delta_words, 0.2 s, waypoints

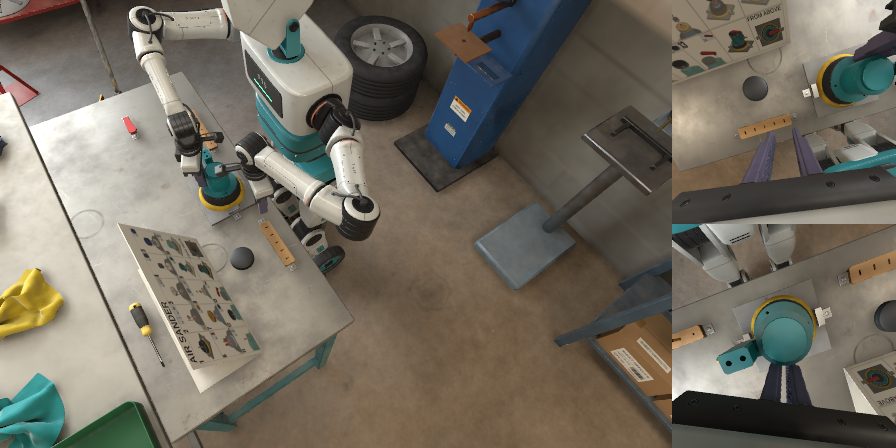R -334 1113 720, 0 100 -1, 11 -1 -99, 8. L -133 1036 601, 0 100 0, -43 0 90, 31. Base. Camera 1203, 7 88 46, 100 -8 0

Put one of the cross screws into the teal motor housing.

R down 2 away 2 tipaway 0 close 8 L right 0 B500500500
